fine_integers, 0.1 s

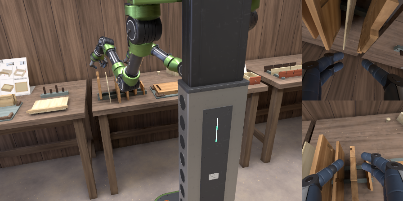R 722 204 1034, 71 0 -70, 1 -100 1, 35, tips 0 -27 145, 12 25 147, -12 25 147. L 733 431 1037, 66 -4 -75, -12 98 -15, 36, tips 0 27 145, 12 -26 146, -12 -26 146. Base. Camera -925 413 1489, 89 -18 -41, -22 -97 -5
72209,20353,103417,28946,246,12124,3533,0,-2698,14542,1152,2546,14657,-1151,2544,14657,73270,43141,103698,-2174,24091,-1329,3578,0,2690,14501,1152,-2599,14633,-1151,-2598,14633,0,0,0

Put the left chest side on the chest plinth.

71812,20456,103201,29012,-63,12016,3594,0,-2729,14510,1152,2591,14636,-1152,2591,14636,72076,45059,103349,-302,24378,-148,3612,0,2717,14506,1151,-2587,14643,-1152,-2587,14643,-6,8,3
